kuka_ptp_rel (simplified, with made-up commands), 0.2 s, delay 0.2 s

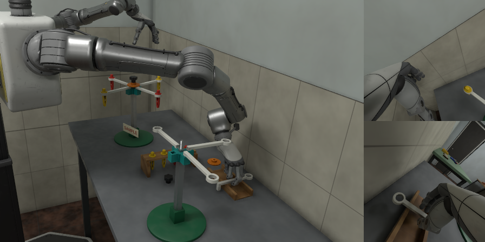R joints 75 55 -113 66 -102 72 -43, 609 -474 40, -1 0 -100, -19 -98 0, 22, tips 15 31 134, 26 69 136, 7 70 135, -11 43 71. L joints 68 62 -44 119 62 -93 64, 659 230 432, 0 0 -100, -100 0 0, 104, tips 9 10 133, 25 -112 135, 7 -113 135, -11 -113 131. Torso joints 768. Base. Camera -200 -1175 705, 57 72 -39, 80 -60 5

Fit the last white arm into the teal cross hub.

R: GRIP(0.0)
R: SET_thumb({thumb_x 1.3, thumb_y 4.4, thumb_z -0.2})
R: SET_index({index_x 0.0, index_y -4.3, index_z 0.1})
R: SET_middle({middle_x 0.0, middle_y -4.5, middle_z 0.1})
